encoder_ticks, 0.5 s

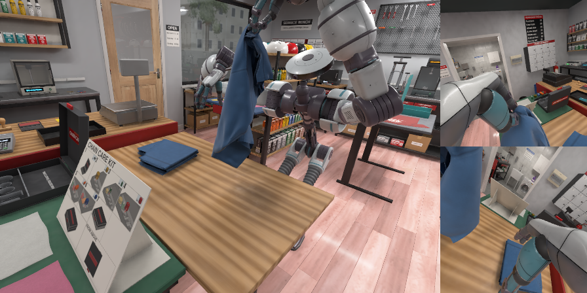R joints 132 62 -61 123 -102 98 -123, 647 -251 323, 0 0 -100, 100 0 0, 119, tips 21 -14 152, 30 130 154, 6 130 155. L joints 139 28 -40 88 68 -93 51, 770 65 651, 27 -45 -85, -94 9 -34, 0, tips 21 -41 153, 29 -61 154, 6 -58 153. Torso joints 289. Base. Camera 1432 557 572, -67 -63 -39, -69 72 5
3545,2752,1350,3446,892,3164,643,119,21,-14,152,30,130,154,6,130,155,3633,2371,1591,3049,2824,992,2629,0,21,-41,153,29,-61,154,6,-58,153,289,0,0,2048

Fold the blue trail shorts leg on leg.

3545,2753,1350,3447,892,3164,644,119,21,-14,152,30,130,154,6,130,155,3633,2371,1592,3049,2824,992,2630,0,24,-69,143,29,-41,146,7,-52,149,289,0,0,2048
